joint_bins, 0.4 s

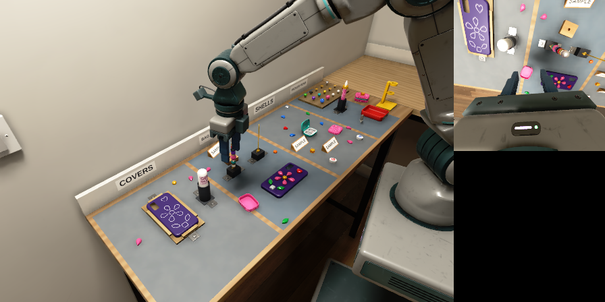R joints -35 25 -21 103 11 54 7, 525 155 153, 0 0 -100, 4 -100 0, 46. Torso joints 524. Base. Camera 205 657 611, 44 -66 -61, -85 -53 -4

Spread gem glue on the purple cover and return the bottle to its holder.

125 157 136 90 134 137 140 106 128 128 128 128
